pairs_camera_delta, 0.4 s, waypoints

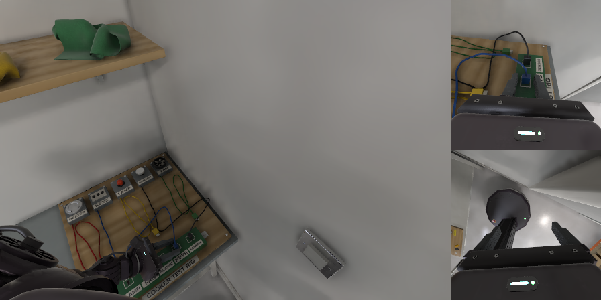R 246 526 452, 0 70 71, 92 28 -27, 110. L -175 326 730, 67 -1 74, 62 56 -55, 34. Base. Head 23 46. Camera 796, 0 -70 -71

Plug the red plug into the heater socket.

R: position x=+0 y=+0 z=+0 rotation rx=+0.1 ry=+0.0 rz=+0.0 | L: position x=-32 y=-7 z=-28 rotation rx=-12.0 ry=-7.1 rz=-6.5 | base forward=+0 left=+0 turn_left=+0.0
